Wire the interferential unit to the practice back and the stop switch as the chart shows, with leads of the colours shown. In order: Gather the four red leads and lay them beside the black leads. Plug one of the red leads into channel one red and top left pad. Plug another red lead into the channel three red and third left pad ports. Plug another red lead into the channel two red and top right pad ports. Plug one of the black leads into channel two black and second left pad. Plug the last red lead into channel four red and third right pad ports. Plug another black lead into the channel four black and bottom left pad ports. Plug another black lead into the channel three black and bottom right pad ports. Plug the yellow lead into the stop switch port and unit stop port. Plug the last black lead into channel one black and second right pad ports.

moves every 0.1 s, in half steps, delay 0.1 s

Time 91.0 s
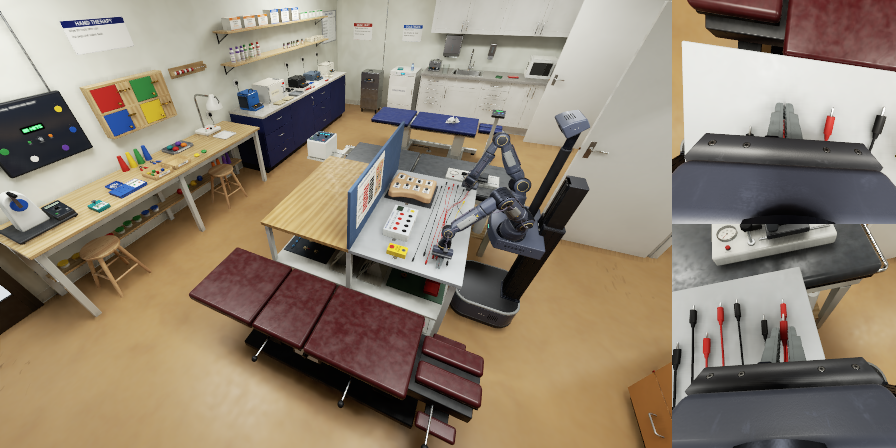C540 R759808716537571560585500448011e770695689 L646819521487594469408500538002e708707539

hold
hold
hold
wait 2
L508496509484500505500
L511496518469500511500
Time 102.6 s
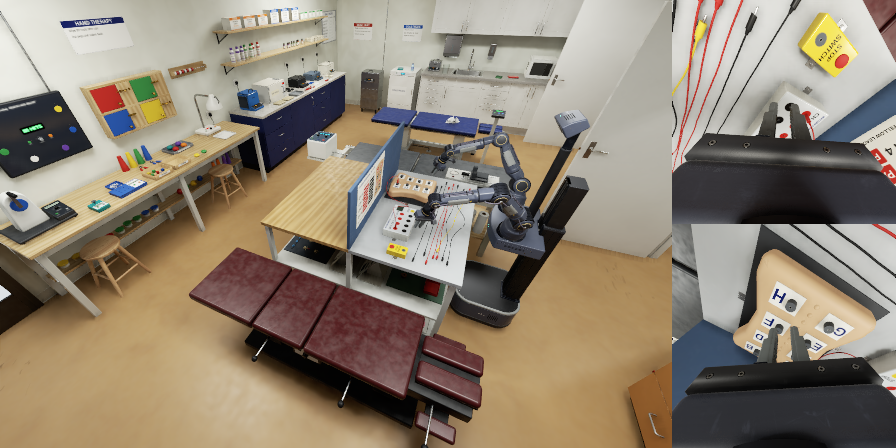C540 R684777722475594523513527405018e770697693 L621780568480596518402482490017e707705546

R605518506510480468500 L536508472477510499500
R606520509510480468500 L539512470475512500500
R604518508510480470500 L539514470475512500500
R604518508510480470500 L539514470475512500500
R604516508510480470500 L539516470475512500500
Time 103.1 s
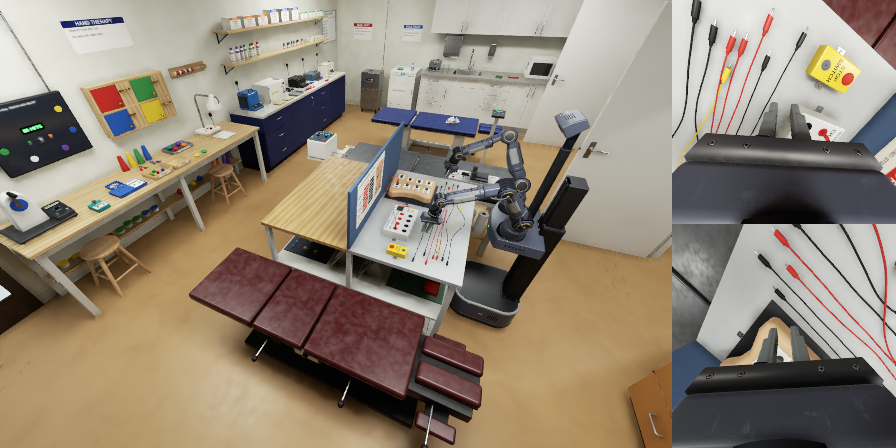C540 R713782724497595530539529412018e782691692 L630783560480598498402481505017e714699547

R603514507510482470500 L537514470475512500500
R604516508510480468500 L537514470474512502500
R603516507510480470500 L537514470474510502500
R604514508512480470500 L536516472475510500500
R604514510512480470500 L533516475477510501500
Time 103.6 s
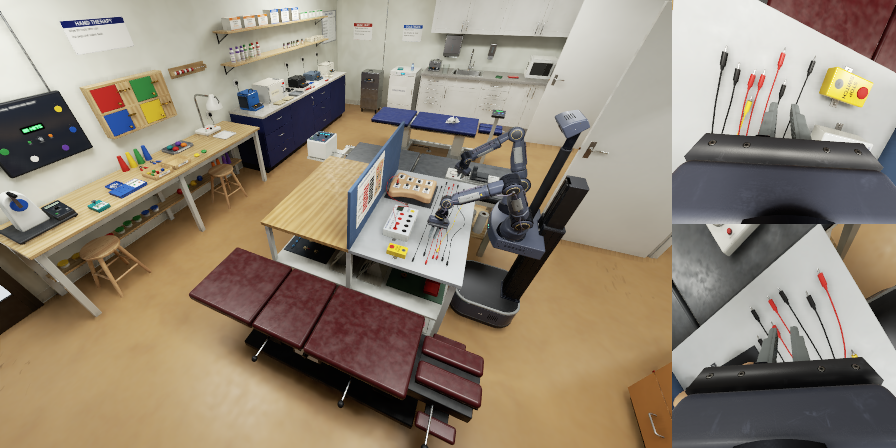C540 R741787726517590540562522425018e791687691 L640788552478595476404482521017e719694549

R598520508510482470500 L531520474477510501500
R588530507509482471500 L531526474475512500500
R573538507508484475500 L531534474471514499500
R551544506507486479500 L526542477468514500500
R534548505508488482500e450522520 L521548479468516502500
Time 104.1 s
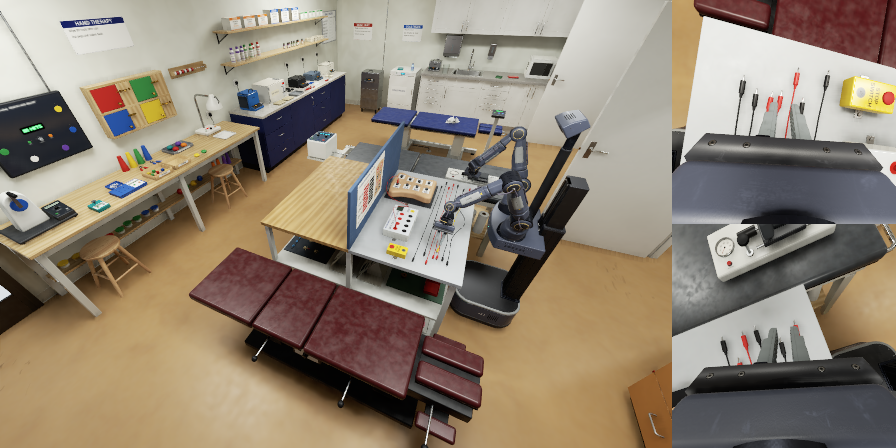C540 R764795728531580552578510438018e794686690 L648796545473586456407489536017e720692553

R520552502508488482500 L514550483468516502500
R516552501505488483500 L511550487468514500500e456532545
R510540501504492487500 L507538492477510501500
R508526501502496492500 L506522494485506501500
R504510499 L505508497
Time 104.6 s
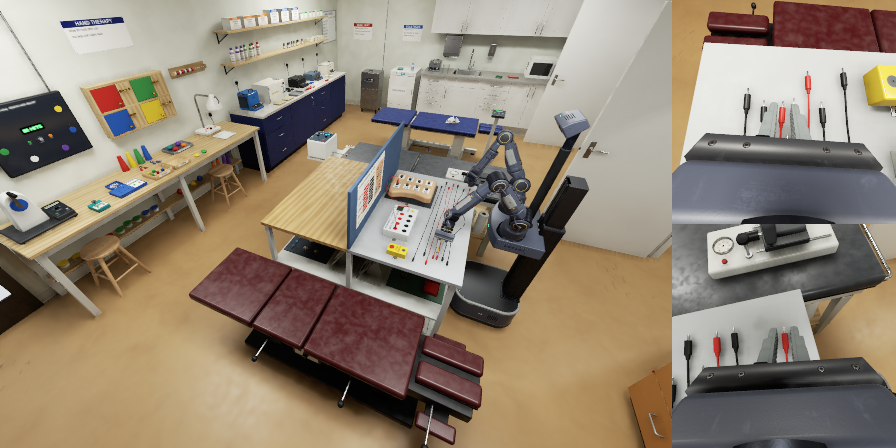C540 R768808729537571560585500447018e778693695 L651808541466572439413499548017e711699564

R503502499500498500500
R503498499
hold
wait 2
L501500498
hold
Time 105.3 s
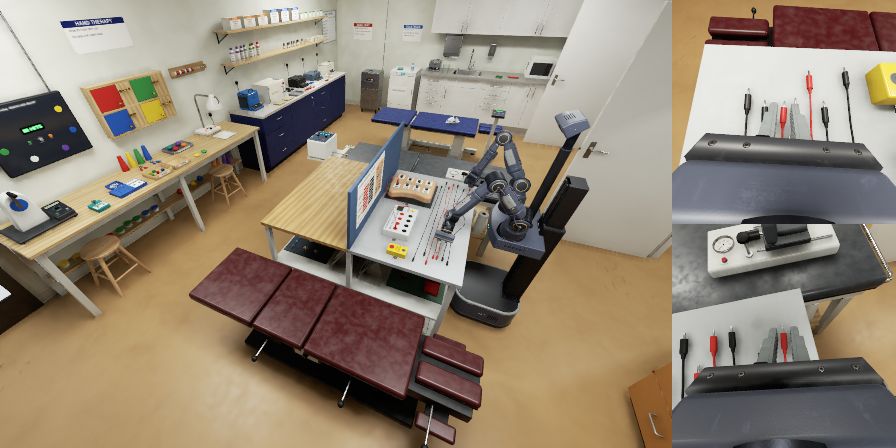C540 R768809729537571560585500448018e777694695 L651809541465571438413500549017e710700566

hold
hold
R498524499 L504522501
R496546499500498500500 L505544504
R498542499 L503542503
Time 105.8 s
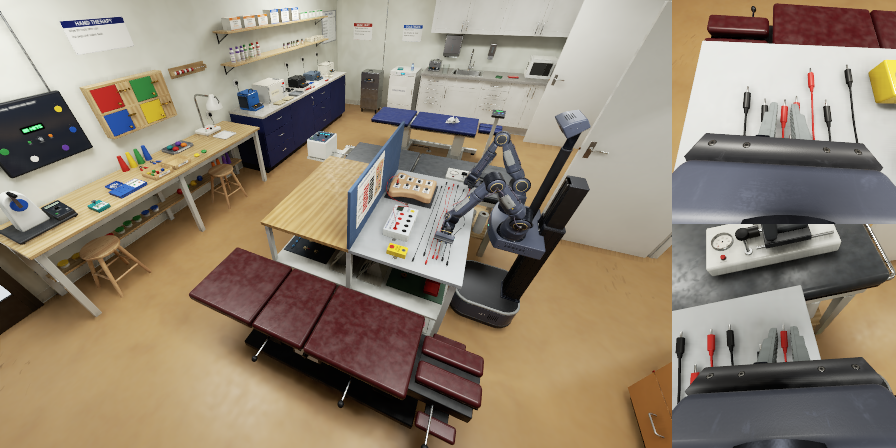C540 R768812728537571560585500448018e774696695 L651813541465571438413500549017e708701567

R501528498 L504528501
R503514499 L504514499
R501506498 L501512498501502498500
L498508499
R500498500500500500500
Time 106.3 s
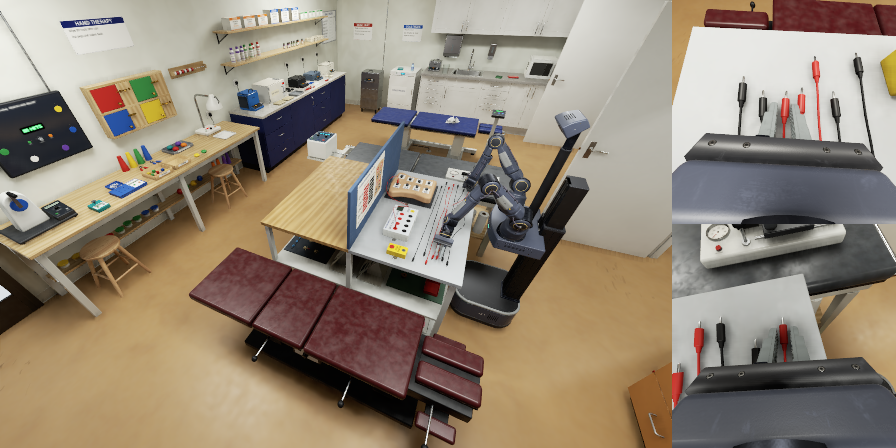C540 R768818728537571560586500448018e768701697 L651818541465571438413500549017e704706569

R500498500500500500482 L502500501500500500483
hold
hold
R503500499
hold
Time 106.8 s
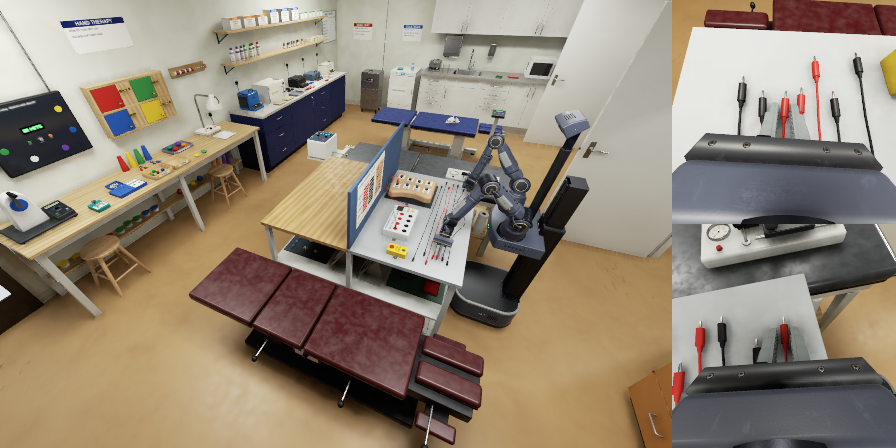C540 R768818729537571560586500448016e768701697 L651818542465570438413500549011e704706570

hold
L503500499
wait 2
R496474492 L505474506
R487444488499500502500 L506446514504498499500
R473422487493504510500 L498422525513494500500
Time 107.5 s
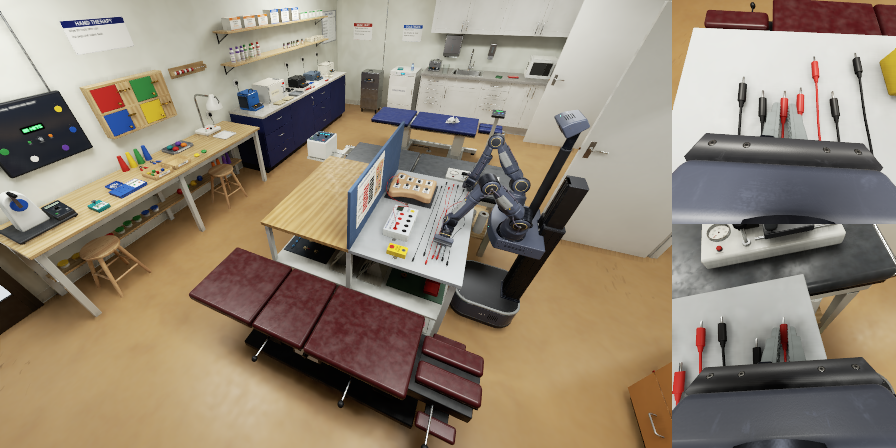C540 R767816728537571560586500448011e769700696 L651816542465570438413500549010e705704569

R457412489486508517500 L488410532523490499500
R448404492483510520500 L480402536528488498500
R448406492483510520500 L478406535528488496500
R448406492483510522500 L478406537528488496500
R448406492483508522500 L480406536528488498500
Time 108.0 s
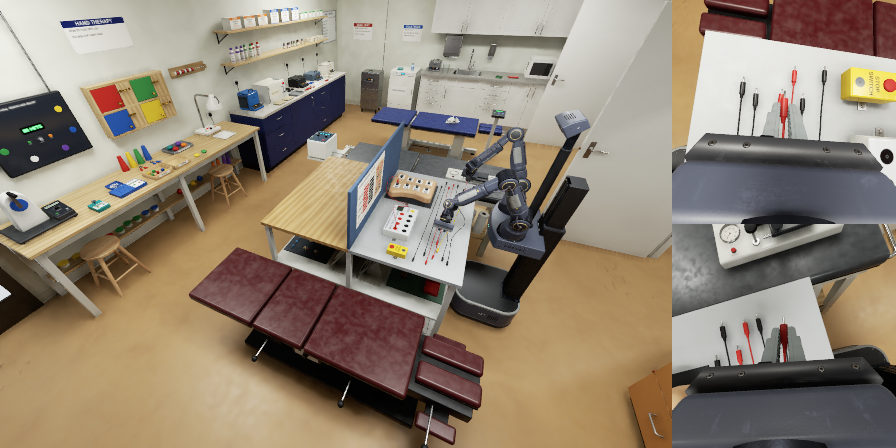C540 R755792725529582549581506442011e792687691 L648792551471582451409492541010e720692558

R447406494483508520500 L480404536528488498500
R446404493483510520500 L478402537530488499500
R448406492483510522500 L478406537528488498500
R446406491483508522500 L478406537528488498500
R444406493483508520500 L478406541528488498500
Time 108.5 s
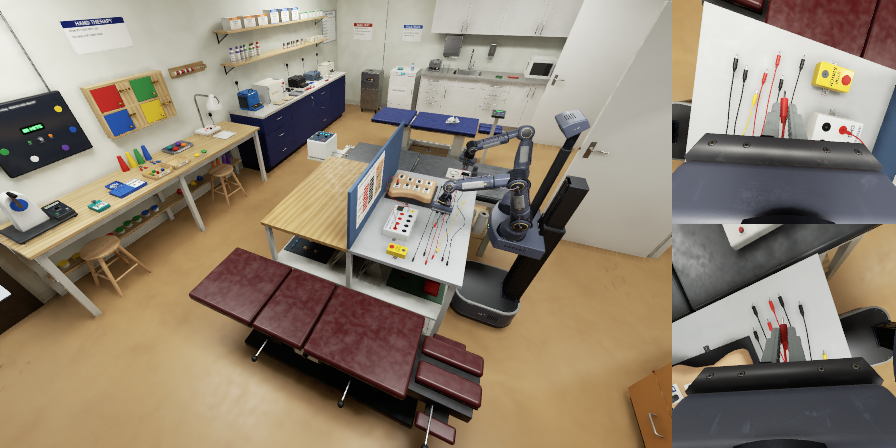C540 R740766723514594532574511434011e804684688 L641766561478593472405485527010e726689553

R438408491483510520500 L477410545528488498500
R428416490483510522500 L473418552528488498500
R418426488483510522500 L470426560528488498500
R407440487483510522500 L469440566524490497500
R399454487483508522500 L470456568521490498500
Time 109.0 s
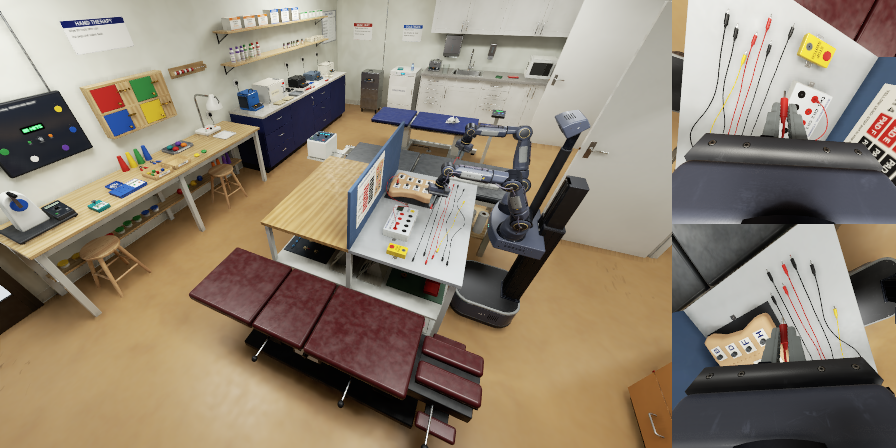C540 R721742720497599516566514426011e798685689 L634742575481598496402482511010e720692556

R395470487483508520500 L470470568521490498500
R389480486483510522500 L474476569521492498500
R387490487484510522500 L483488568521492500500
R389498488484510522500 L493496567521490500500
R388502483482510524500 L495502570521490498500
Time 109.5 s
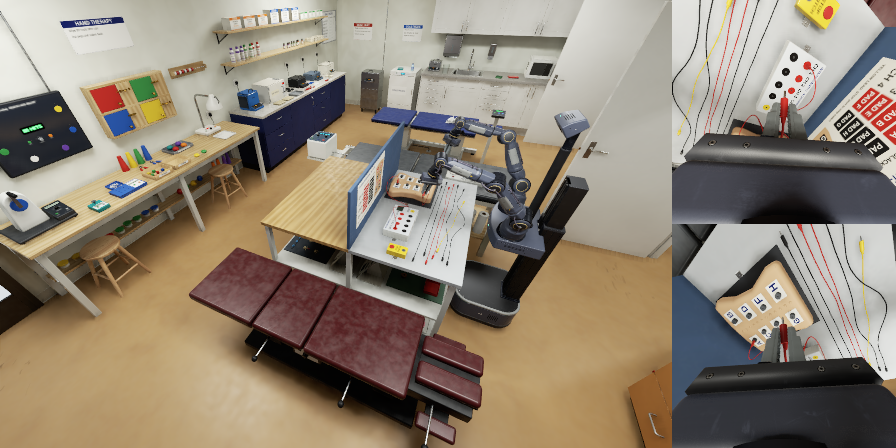C540 R691733717479598500556513418011e777693692 L627734594483598514401483499010e709700565

R390510482482510524500 L491514568521492498500
R397528480482510524500 L478532571523490499500
R408546479482510524500 L465550569526488498500
R421560492483510522500 L455566557528488498500
R432570503485510520500 L447580542530488499500
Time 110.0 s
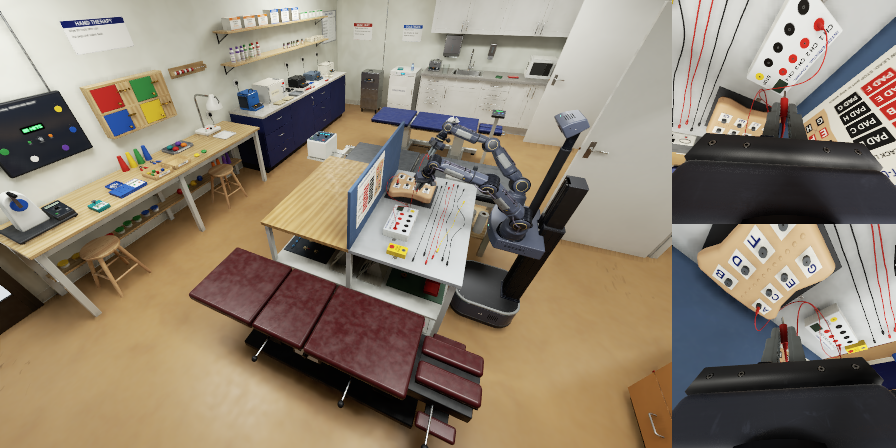C540 R662739712458590487546509412011e758707694 L621741613483593533402487486010e704706569

R456576507488508517500 L445588527530488499500
R479578506488508517500 L446588517527488500500
R491582503486508517500 L453594508527488500500
R497584503486506517500 L463596505528488498500
R503586499487506515500 L475598500528490498500
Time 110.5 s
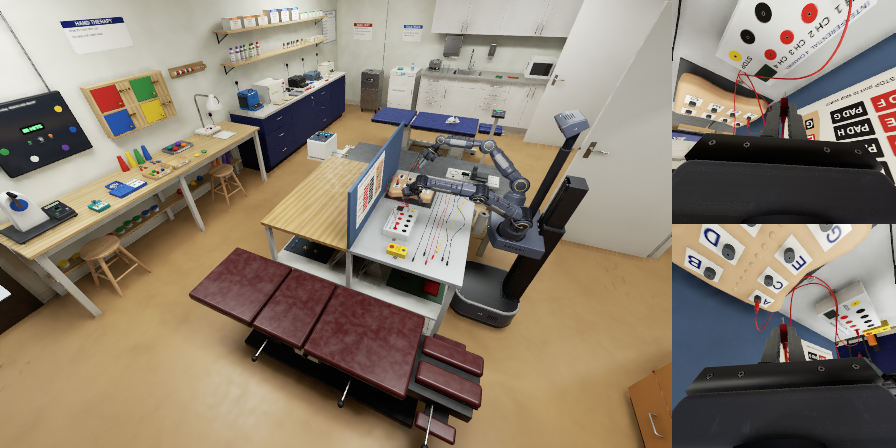C540 R650760713443579480538504408011e759712701 L606765621479581554404494473010e694720566

R507584498489506513500 L486594498523490499500
R514576494495504509500 L502582492512494502500
R521568492 L516570490504498501500
R521552492 L518550491
R517540493 L515540492
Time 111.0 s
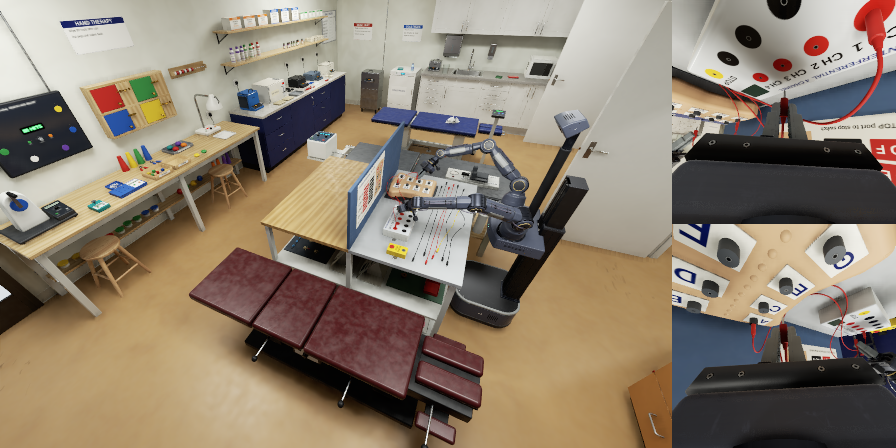C540 R651782712434572476534500406011e764716710 L603789621476572565406500465010e690728557

R509522497 L512522495
R504506499
hold
hold
hold
R503504499 L502504501
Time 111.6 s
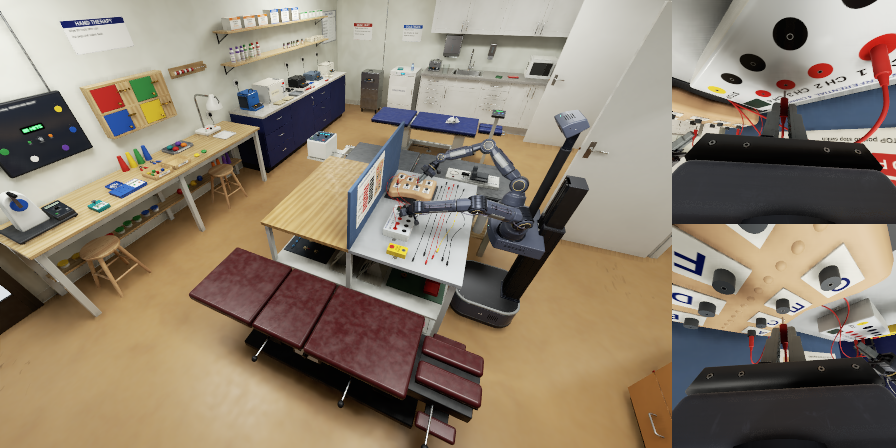C540 R653788711435572476534500406011e764717711 L605795620476572565406500466010e690729555

R503510497 L502512501
R503512499 L501514498
R503510499 L503510499
R504508499 L502508501
R504508499 L504508501
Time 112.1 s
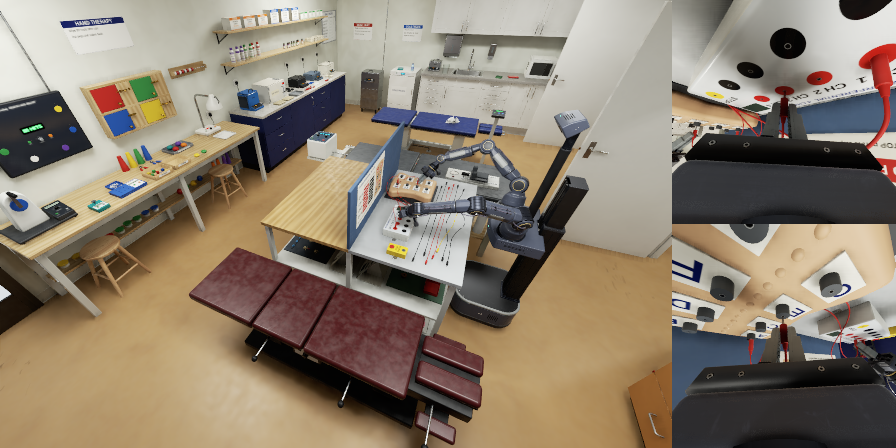C540 R653790711435572476534500406011e764718712 L605798620476572565406500466010e689730555

R502506501
hold
L502504501
hold
R502504501 L502506501
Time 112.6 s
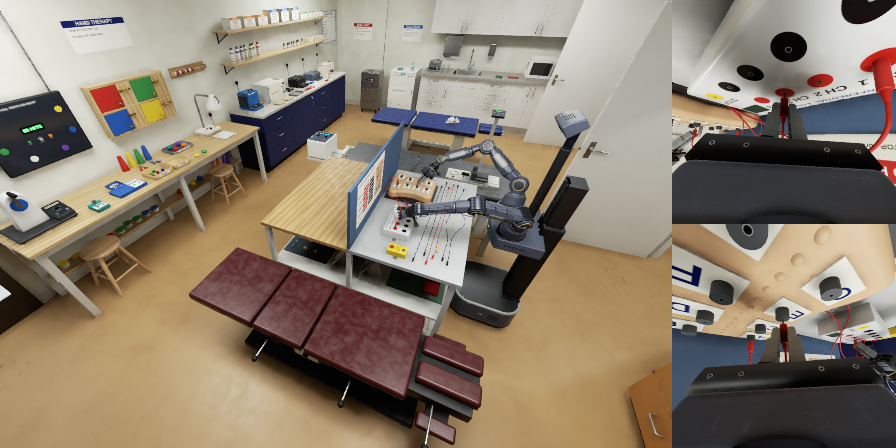C540 R654791711434572476534500406011e764719712 L605798620476572565406500465010e689731555

R504512499 L503514499
R504522499 L504522499
R504528499 L504524499
R504528499 L504530499
R504528499 L504530499
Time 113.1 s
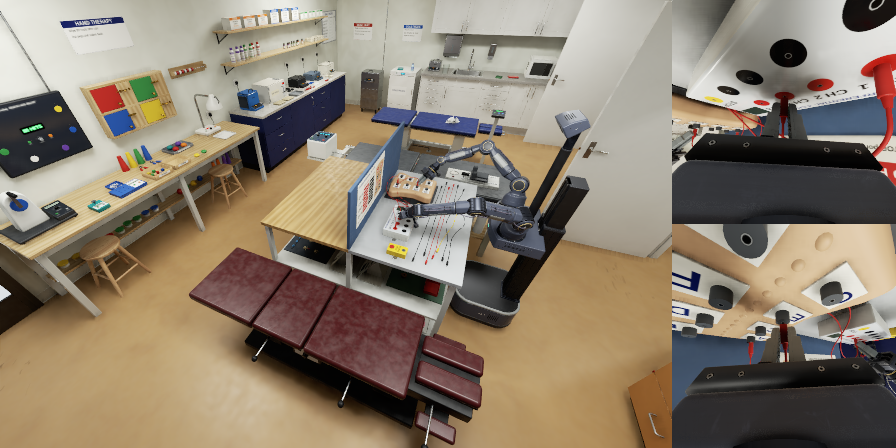C540 R654792711433571477534501406011e764720713 L605800620475571566406499465010e689732554

R504520499 L504520499
R504510499 L504512499
R503504499 L503504499
R503498499 L503500499
R503496499 L503496499
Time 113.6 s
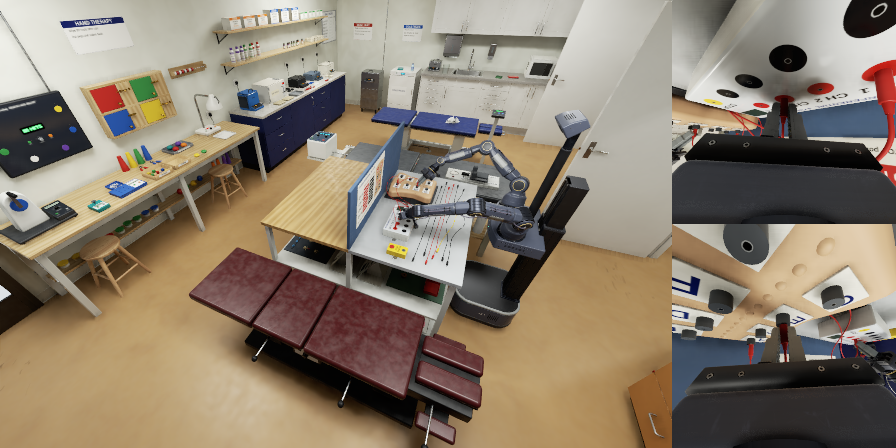C540 R654794711434571476534500406011e764720713 L605801620476571566406500466010e689733555

R503494499
hold
hold
hold
L503494499
hold
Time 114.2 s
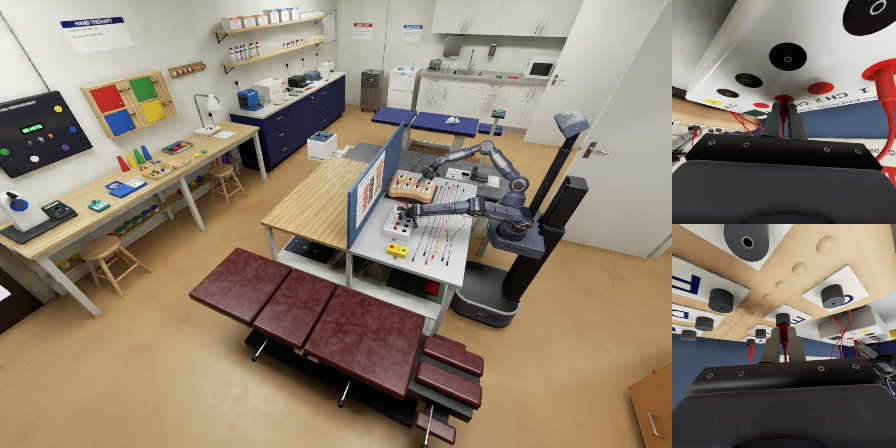C540 R654793711435572477534500406011e763719712 L605801620476572565406500466010e689732555

hold
R503498499
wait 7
R503498499500500500515 L503494497500500500515
hold
hold
hold
hold
hold
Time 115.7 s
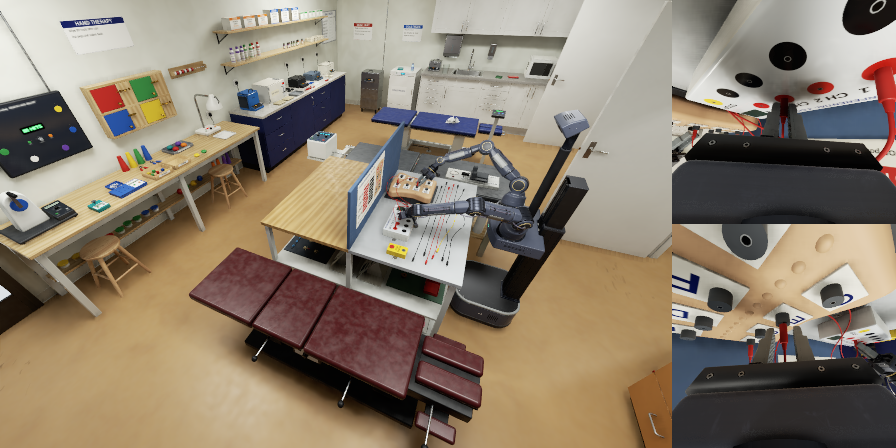C540 R653793710435572477534500406026e763719712 L605801620476572565406500466011e689732555

L504498499
hold
R506494502 L505496497
R523474507 L511478478
R541456515501500498497 L519458460497502501497
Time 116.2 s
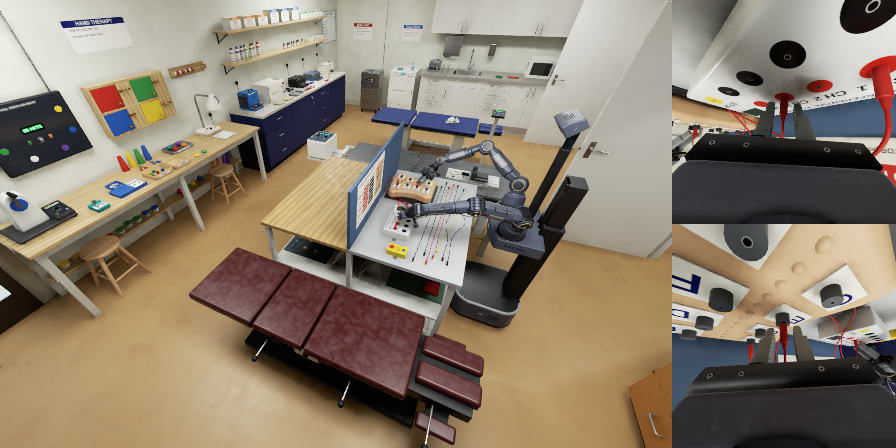C540 R654792711435572476534500406026e764719712 L606799619476572565406500466025e689731555

R557450520506496494500 L527448450491504501500
R562456522510494488500 L530448445483508501500
R564466524516492482500 L530452445472512502500
R562474522519488479500 L532458447466514502500
R560480521520488477500 L531462449466516502500
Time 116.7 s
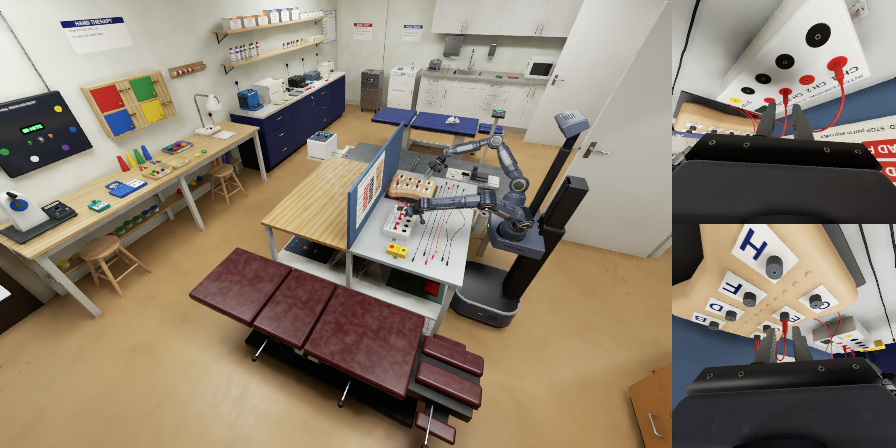C540 R670781717444580481539506408023e774708710 L612786605479581554404493473022e696718550

R564482523521488475500 L532464445466516502500
R568486524522486476500 L536472440463514503500
R571494527523486474500 L538482439465514504500
R573502527523488474500 L536492438466514502500
R573508527523486474500 L535502438466514502500
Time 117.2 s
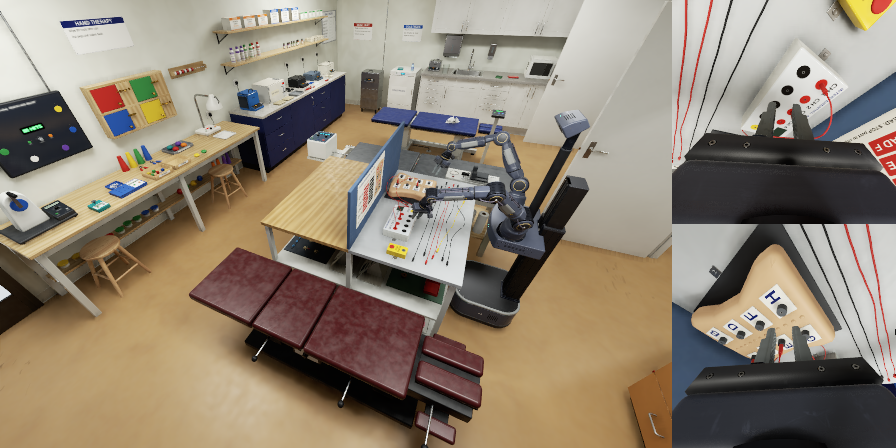C540 R688778724466594494552513416023e779700704 L621779588482594528402484490022e705706551

R573514527523486474500 L536508440468516502500
R572518529525486474500 L536512440468514502500
R572520529525486474500 L535518438466514502500
R573520527523488474500 L534520439466514502500
R574520530524488472500 L536520438466514502500
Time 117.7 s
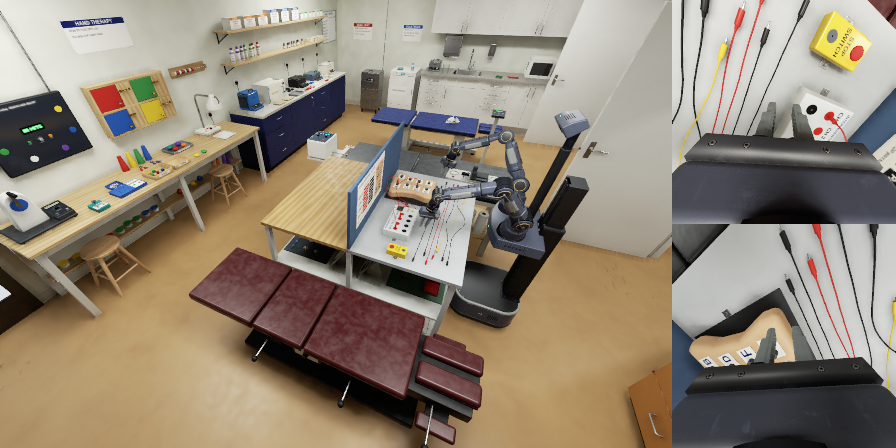C540 R708783732489599513567517427023e782695700 L630783571482598499402482510022e712699551

R572520529526486472500 L535518438465514504500
R569520528525486474500 L534520439465514504500
R571522529523486474500 L534522439466514502500
R567526528522488476500 L530524445468514502500
R563532526525488474500 L530530446467516504500
